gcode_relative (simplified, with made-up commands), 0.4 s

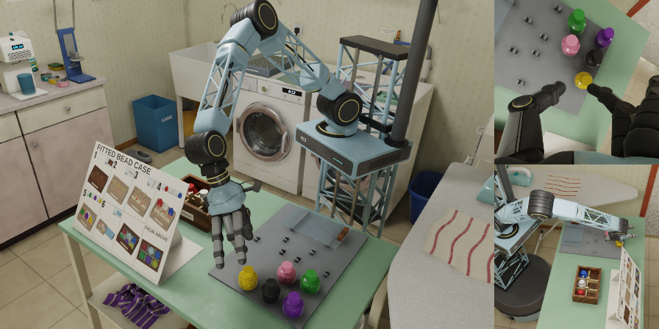R 681 337 953, -20 40 -90, 70 70 15, 39, tips 0 -32 176, 30 124 157, 0 30 178, -30 124 157. Camera 1099 1036 1670, -45 -74 -51, -86 51 1

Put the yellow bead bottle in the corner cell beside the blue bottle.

G91 G1 X20.6 Y21.1 Z-19.4 A-0.3 B-0.5 C-2.5 S38.8
